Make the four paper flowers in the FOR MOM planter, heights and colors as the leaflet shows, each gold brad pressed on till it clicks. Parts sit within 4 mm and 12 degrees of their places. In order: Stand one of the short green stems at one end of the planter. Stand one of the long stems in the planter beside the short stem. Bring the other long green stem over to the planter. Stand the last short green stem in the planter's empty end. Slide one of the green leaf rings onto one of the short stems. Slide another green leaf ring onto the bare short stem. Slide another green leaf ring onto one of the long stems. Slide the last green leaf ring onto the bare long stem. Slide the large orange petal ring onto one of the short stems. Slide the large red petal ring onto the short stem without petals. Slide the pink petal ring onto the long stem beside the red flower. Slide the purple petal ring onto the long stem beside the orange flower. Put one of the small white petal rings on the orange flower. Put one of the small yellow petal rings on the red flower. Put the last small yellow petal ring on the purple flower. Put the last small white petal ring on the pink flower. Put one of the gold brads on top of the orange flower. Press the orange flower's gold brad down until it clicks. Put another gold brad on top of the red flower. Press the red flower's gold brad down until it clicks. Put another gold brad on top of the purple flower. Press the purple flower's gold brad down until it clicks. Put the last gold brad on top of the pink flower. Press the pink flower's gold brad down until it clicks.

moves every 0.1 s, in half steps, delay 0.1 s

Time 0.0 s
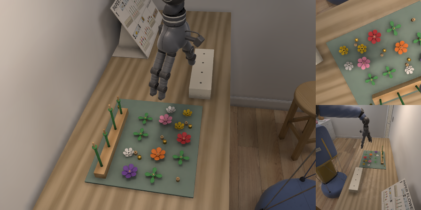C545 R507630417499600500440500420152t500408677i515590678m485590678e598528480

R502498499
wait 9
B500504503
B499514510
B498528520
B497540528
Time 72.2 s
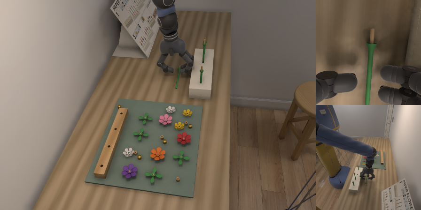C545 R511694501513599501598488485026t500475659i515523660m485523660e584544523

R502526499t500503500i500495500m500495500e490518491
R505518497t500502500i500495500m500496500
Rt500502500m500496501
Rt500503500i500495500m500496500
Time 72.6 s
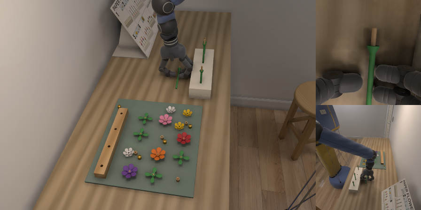C545 R511700501514599501598486485012t500482659i515517660m485516660e582547521

Rt500503500i500495500m500496500
Rt500504500m500495500
Rt500504500i500495500m500495500
Rt500504500i500495500m500495500
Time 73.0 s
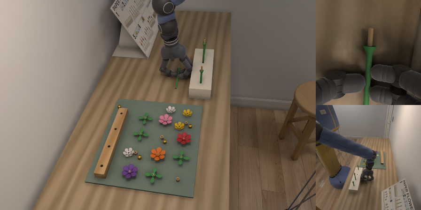C545 R512700501514599501598486485004t500485659i515512660m485511660e582547521

Rt500500499i500500499m500499500
R505496497t500501499i500499499m500499499
R503488497t500502498m500498498
R503476497t500504498i500498499
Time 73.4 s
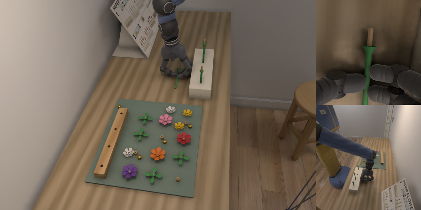C545 R512700501514599501598487485002t500485659i515510660m485509660e583547521

R503468497m500498499
R503476497
Ri500498499m500497499
hold
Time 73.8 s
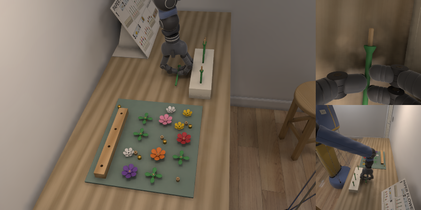C545 R512695501513599501598488485001t500486658i515510660m485509660e585544523

R499498498
hold
hold
hold
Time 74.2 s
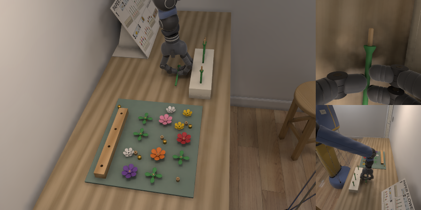C545 R512695501513599501598488485001t500486658i515510660m485509660e585544523

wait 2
R499472498
R496446499
R494422498498502501500
R494410498495508503500e520454516
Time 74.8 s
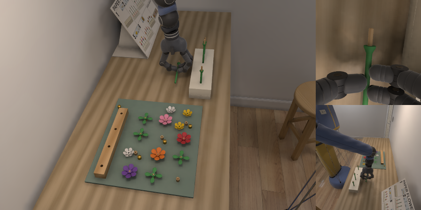C545 R512690501513599501598488485001t500486658i515510660m485509660e586541524

R496400501491514503500
R498398501488520507500
R499406498483526507500
R502416492479530506500
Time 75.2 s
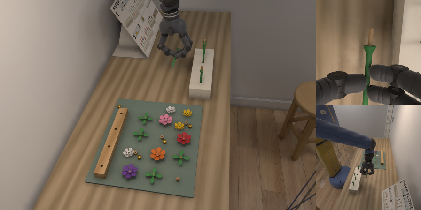C545 R510671501509599496597490478001t500486658i515510660m485509660e596530530

R503424489480532504500
R502432486480532504500e555494525
R503444482478532504500e554500522
R507458483478532504500e552510520
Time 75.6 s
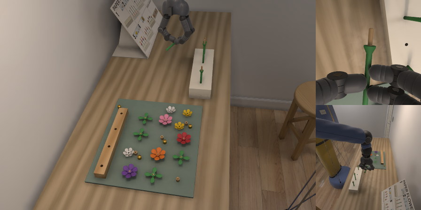C545 R510654499501598481590491457001t500486658i515510660m485509660e609527537

R509470484479532502500
R508478486477532501500
R510484486477532501500
R510482486477532499500
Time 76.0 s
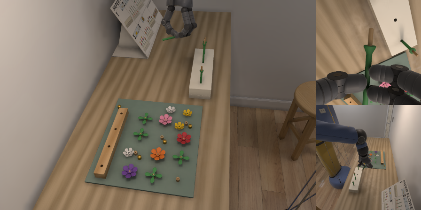C545 R511645495491593464575483437001t500486658i515510660m485509660e622529541

R513484485477530499500
R513486485477530499500
R513486485478532497500
R513488483478532497500
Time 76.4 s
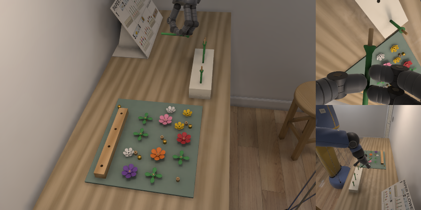C545 R513642493483587454561472425001t500486658i515510660m485509660e634534544

R515488484476530497500
R515490484476530495500
R515492484476530495500
R515492484476530495500
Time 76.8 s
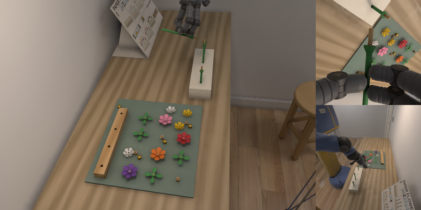C545 R516639490474579445540457419001t500486658i515510660m485509660e645538545

R515490484476530495500
R515492486476530495500
R517494486476528495500
R517496486475528494500
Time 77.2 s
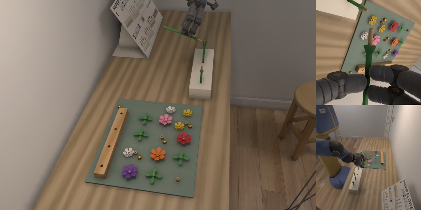C545 R519638487464571439519442421001t500486658i515510660m485509660e657542546

R517494486475528494500
R517496486475528493500
R516494488475528493500
R517496491475528494500
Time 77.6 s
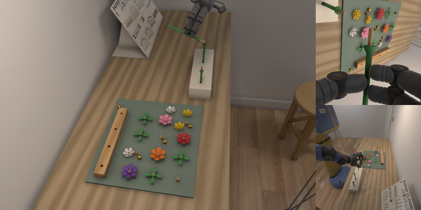C545 R522637484453560436496426433001t500486658i515510660m485509660e667545545

R519496493475528494500
R521496492475528493500
R523496494475526493500
R523496494473526494500
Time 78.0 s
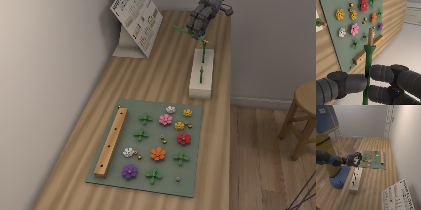C545 R526636483442551437479415451001t500486658i515510660m485509660e678546545

R524496497473526494500
R526496497473526492500
R523496499473526492500
R523498499473526494500
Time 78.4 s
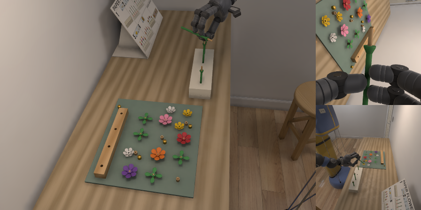C545 R530636482434543439467410472001t500486658i515510660m485509660e687545543

R523498499473524494500
R523496501473524494500
R523496501472526496500m500496498
R521498498472526496500
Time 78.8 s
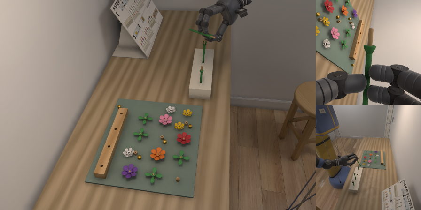C545 R535635483424535445458409502001t500486658i515510660m485509660e693544542

R520498498470524495500
R517498499470524495500
R513500498470524495500
R511498497472524496500
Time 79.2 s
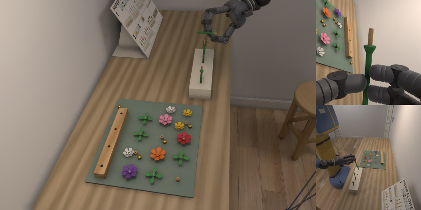C545 R539635484416528452457414526001t500486658i515510660m485509660e698544541

R509500497471522498500
R507502496470522497500
R507506496470524497500
R507508496469524499500
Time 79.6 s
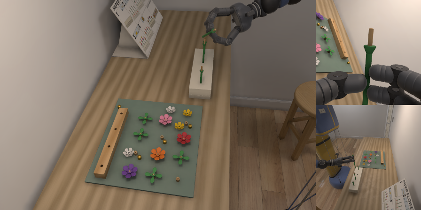C545 R541636484409520463461426556001t500486658i515510660m485509660e698546541

R506510495470522502500e484526504
R504510495470522502500
R503508497466524500500
R506510495468522501500
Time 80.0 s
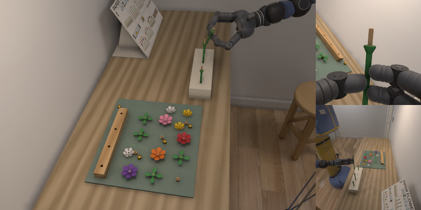C545 R542638484404514475472442577001t500486658i515510660m485509660e696552541

R506514493472520502500
R504514493474520503500
R502514494478516504500
R502514494484510504500
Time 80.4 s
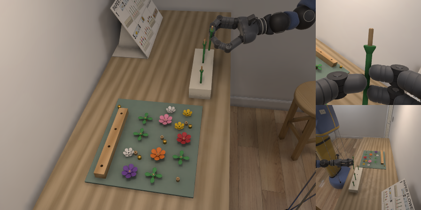C545 R543641484401509488485462591001t500486658i515510660m485509660e692559540

R503508497493506502500
hold
hold
hold
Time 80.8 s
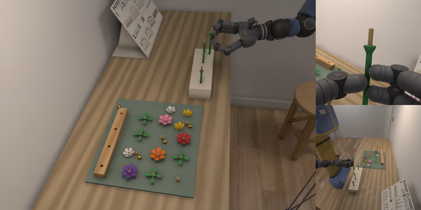C545 R543643484401507492490469594001t500486658i515510660m485509660e690563539

R496504501494504500500
R492512506485508502500
R489520509480512504500
R488524513477514508500e470542495
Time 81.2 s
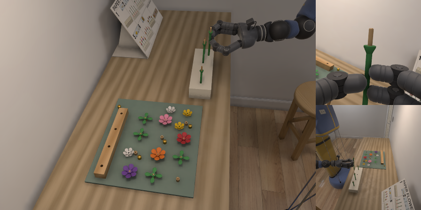C545 R542645485400506495493474596001t500486658i515510660m485509660e689566539

R488524513475514507500
R487522509475514507500
R491524508480512504500
R494526507487510502500
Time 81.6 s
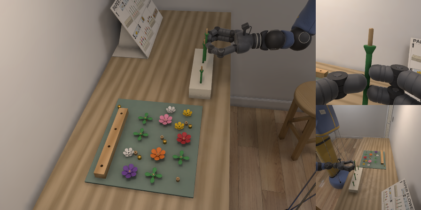C545 R539651489400501504504493600001t500486658i515510660m485509660e683575537

R495532503493506502500
R498536501
R500532500
R501526498
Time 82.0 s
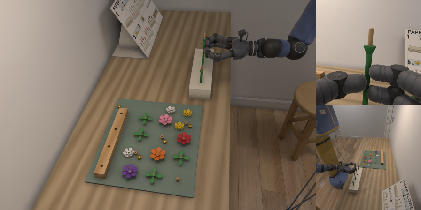C545 R538658490400500508508500600001t500486658i515510660m485509660e680582535

R501512496
R501502496
hold
hold
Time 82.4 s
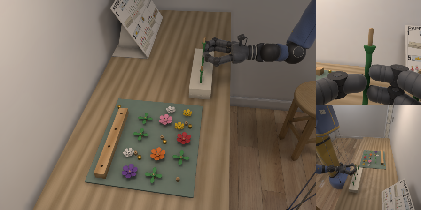C545 R538662490400500508508499600001t500486658i515510660m485509660e679585534

R501498498
R501500498
R501504498
R501506498
R501506498e492504500
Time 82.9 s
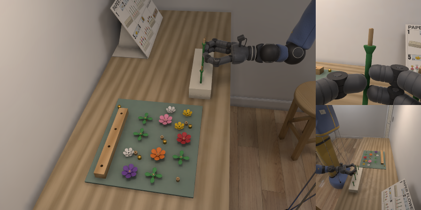C545 R538663491400500508508499600001t500486658i515510660m485509660e679586534

R501506496
R501504496
R501502498
R501502498
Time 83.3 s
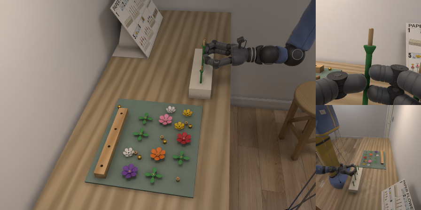C545 R538665491400500508508499600001t500486658i515510660m485509660e677587534

R501502498
R501502498
R501504498
R501506496
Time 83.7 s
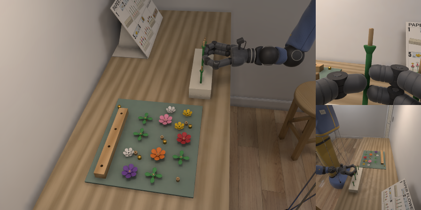C545 R538666491400500508508499600001t500486658i515510660m485509660e677587533

R501506496
R501508496
R501508496
R502508499
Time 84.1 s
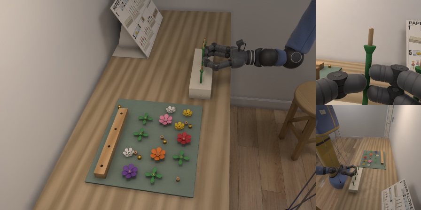C545 R537669491400500508508499600001t500486658i515510660m485509660e677589533

R502508499
R501508496
R501508496
R501508498
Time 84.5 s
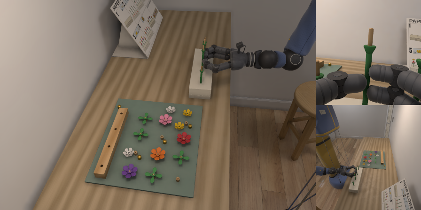C545 R538671491400500508508499600001t500486658i515510660m485509660e676591532

R501508498
R501508498
R501506498
R501504496
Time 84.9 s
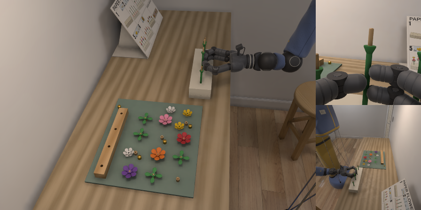C545 R538674491400500508508499600001t500486658i515510660m485509660e676592531

R501502496
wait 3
R501496498
hold
hold
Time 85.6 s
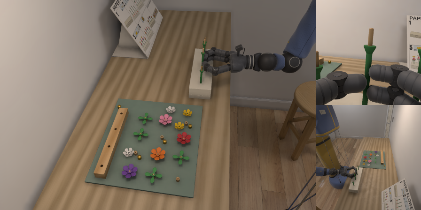C545 R537674491400500508508499600001t500486658i515510660m485509660e675593531

hold
Rt500502499i500499500m500497498
Rt500501500i500499500m500499500
Rt500499500i500501500m500501500
Rt500497500i500503500m500503500
Rt500496500i500504500m500504500
Rt500492500i500509500m500510500
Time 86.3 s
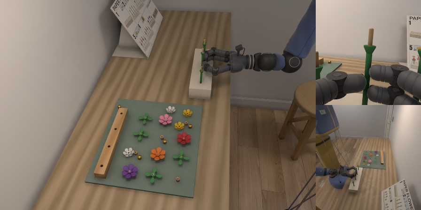C545 R537674491400500508508499600002t500486659i515510660m485509660e675593531

Rt500494500i500508500m500509500
hold
hold
hold
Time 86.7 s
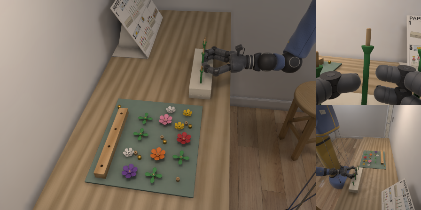C545 R537674491400500508508499600018t500478659i515519660m485519660e675593531

R507498496
R520498496
R535492494502500501500
R550476494504498499500
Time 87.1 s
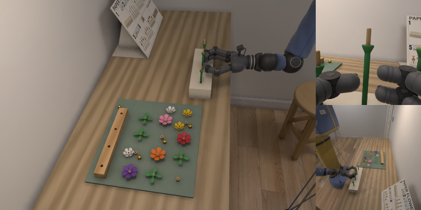C545 R539674491400500508508499600020t500478659i515520660m485520660e677592531

R558456494509494498500
R547430495518488497500
R531414495525484493500
R514410488530482492500e542396527
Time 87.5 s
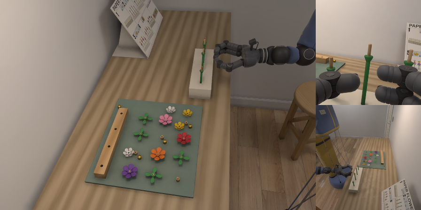C545 R550665490400502504504492600020t500478659i515520660m485520660e686581535

R501418477531478495500e533406522
R490432472533476495500
R484450470533476495500
R477468472530476497500
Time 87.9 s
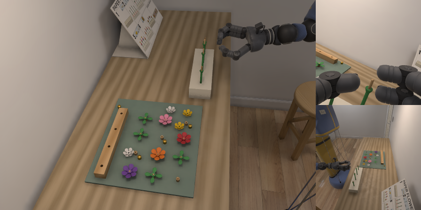C545 R551649485401508491489469594020t500478659i515520660m485520660e693562539

R472484475530478497500
R463492476532478497500
R457492477532476499500
R453492477532476499500
